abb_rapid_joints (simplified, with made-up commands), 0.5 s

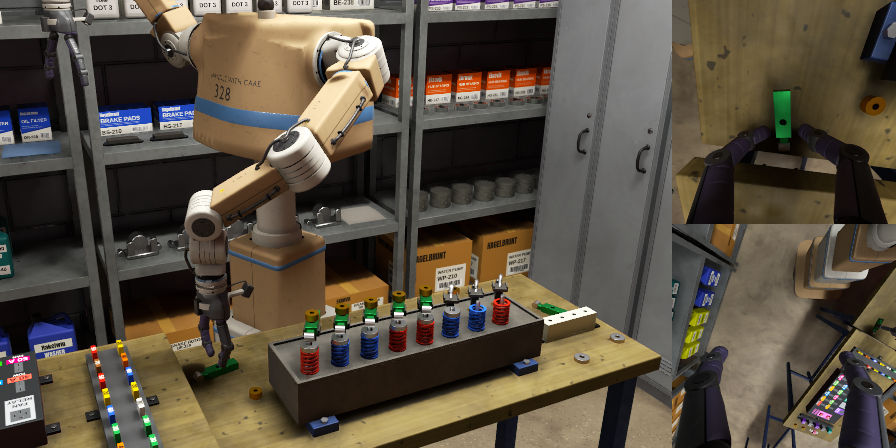R joints -12 146 32 111 -72 53 52, 312 -356 1333, 0 0 -100, 0 100 0, 126, tips 0 -74 146, 0 74 147. L joints 63 15 -104 64 -60 -14 34, 384 193 844, 0 0 -100, 24 97 0, 32, tips 0 25 146, 0 -24 146. Torso joints 673. Base. Camera 1167 1137 1582, -73 -59 -35, -63 78 0
T_ROB_R: MoveAbsJ [-11.7,146.2,31.6,110.7,-72.1,53.1,52.4], v10, fine, tool0;
T_ROB_R: g_MoveTo 126.1;
T_ROB_R: Set_thumb [0.0,-74.4,146.1];
T_ROB_R: Set_index [0.0,73.6,146.7];
T_ROB_L: MoveAbsJ [63.5,15.2,-103.6,63.7,-60.0,-14.5,33.9], v10, fine, tool0;
T_ROB_L: g_MoveTo 31.7;
T_ROB_L: Set_thumb [0.0,24.5,145.9];
T_ROB_L: Set_index [0.0,-23.7,146.3];
Set_torso [672.8];
Set_base [0.0,0.0,0.0];

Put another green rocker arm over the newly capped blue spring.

T_ROB_L: MoveAbsJ [60.8,12.8,-104.8,57.6,-56.7,-13.4,30.8], v50, fine, tool0;
T_ROB_L: g_MoveTo 31.9;
T_ROB_L: Set_thumb [0.0,24.9,146.1];
T_ROB_L: Set_index [0.0,-24.1,146.4];
